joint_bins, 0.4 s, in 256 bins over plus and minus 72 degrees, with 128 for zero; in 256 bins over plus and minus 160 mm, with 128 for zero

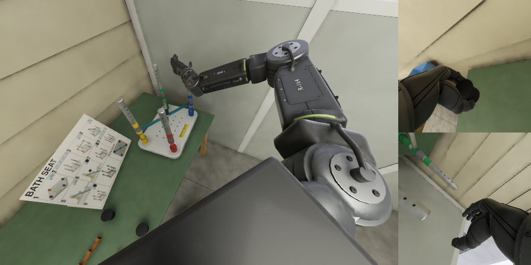R joints 96 45 -121 93 -18 -54 34, 706 -281 465, 76 -65 0, 65 76 0, 52, tips 12 7 104, 17 71 106, 3 72 106, -10 72 102, -23 73 92. L joints -1 58 16 60 27 -60 51, 363 744 228, 0 -1 -100, -24 -97 1, 29, tips 13 -19 104, 20 -60 105, 6 -60 105, -8 -34 48, -18 -34 43. Torso joints 801. Base. Camera 116 -34 799, 49 -28 -82, -49 -87 0

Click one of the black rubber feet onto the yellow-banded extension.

126 127 127 127 126 127 131 164 128 128 128 128 128 128 128 128 128 128 128 128 128 128 128 131 127 126 124 127 131 128 45 128 128 128 128 128 128 128 128 128 128 128 128 128 128 128 148 128 128 128
